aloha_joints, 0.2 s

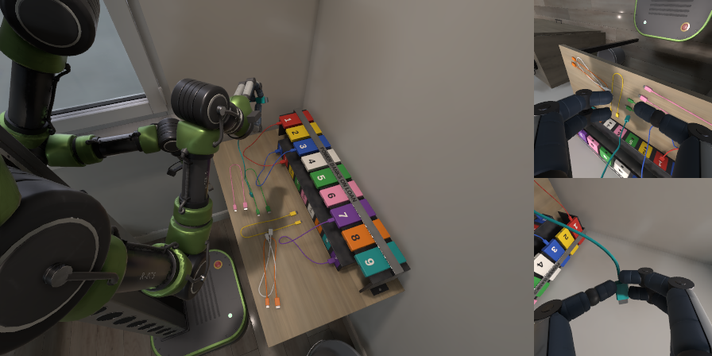R joints -51 8 141 -14 -112 -19, 414 150 502, 63 73 -26, -8 40 91, 7, tips 0 -16 127, 12 4 130, -12 12 130. L joints -3 -46 135 -9 -78 -78, 230 158 166, 24 -53 -82, 0 84 -54, 25, tips 0 22 130, 12 -20 130, -12 -21 131. Torso joints 778. Base. Camera 254 -355 910, 20 54 -82, 94 -33 1
[-0.054, -0.811, 2.355, -0.152, -1.365, -1.356, 0.20, 0.000, 0.022, 0.130, 0.012, -0.020, 0.130, -0.012, -0.021, 0.131, -0.896, 0.139, 2.453, -0.246, -1.954, -0.325, 0.05, 0.000, -0.016, 0.127, 0.012, 0.004, 0.130, -0.012, 0.012, 0.130, 0.778, 0.000, 0.000, 0.000]

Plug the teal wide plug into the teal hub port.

[-0.053, -0.811, 2.355, -0.152, -1.364, -1.357, 0.20, 0.000, 0.022, 0.130, 0.012, -0.021, 0.130, -0.012, -0.021, 0.130, -0.968, 0.177, 2.456, -0.532, -1.952, -0.348, 0.00, 0.000, -0.012, 0.126, 0.012, -0.001, 0.127, -0.012, 0.008, 0.129, 0.778, 0.000, 0.000, 0.000]
